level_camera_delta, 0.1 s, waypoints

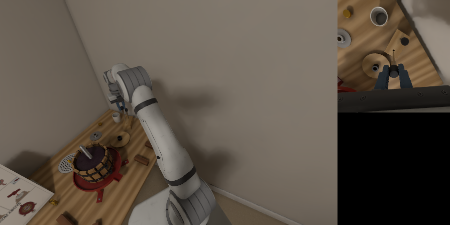R -314 561 648, 0 100 0, 80 0 59, 19. Base. Camera 765, 0 68 73, 100 0 0

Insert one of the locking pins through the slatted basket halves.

R498487495500499499481 B501500500
